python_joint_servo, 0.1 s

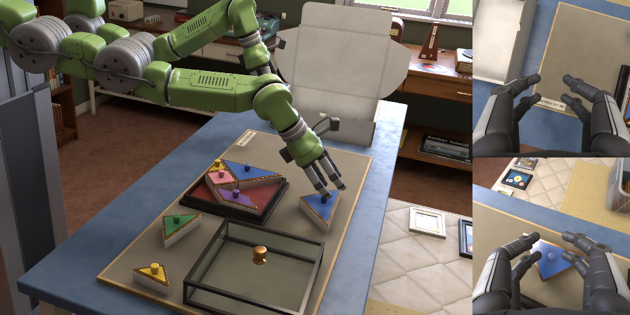R joints -15 53 16 21 22 -59 96, 818 23 91, 58 24 -78, 38 -92 0, 34, tips 18 -25 147, 18 25 147, -18 25 147, -18 -25 147. L joints 14 -16 79 62 138 122 -132, 569 319 162, 42 10 -90, 24 -97 0, 34, tips 18 25 146, 18 -25 147, -18 -25 147, -18 25 147. Torso joints 737. Base. Camera 934 -919 620, -31 83 -46, 92 38 6
right.servo_j([-0.264, 0.927, 0.276, 0.362, 0.382, -1.036, 1.679])
right.gripper.move(0.034)
right.move_thumb(0.018, -0.025, 0.147)
right.move_index(0.018, 0.025, 0.147)
right.move_middle(-0.018, 0.025, 0.147)
right.move_ring(-0.018, -0.025, 0.147)
left.servo_j([0.244, -0.281, 1.376, 1.079, 2.406, 2.132, -2.309])
left.gripper.move(0.034)
left.move_thumb(0.018, 0.025, 0.146)
left.move_index(0.018, -0.025, 0.147)
left.move_middle(-0.018, -0.025, 0.147)
left.move_ring(-0.018, 0.025, 0.147)
torso.move(0.737)
base.move(0.000, 0.000, 0.000)

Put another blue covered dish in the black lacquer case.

right.servo_j([-0.262, 0.955, 0.216, 0.347, 0.371, -0.981, 1.654])
right.gripper.move(0.014)
right.move_thumb(0.018, -0.016, 0.146)
right.move_index(0.018, 0.016, 0.146)
right.move_middle(-0.018, 0.016, 0.146)
right.move_ring(-0.018, -0.016, 0.146)
left.move_ring(-0.018, 0.024, 0.146)
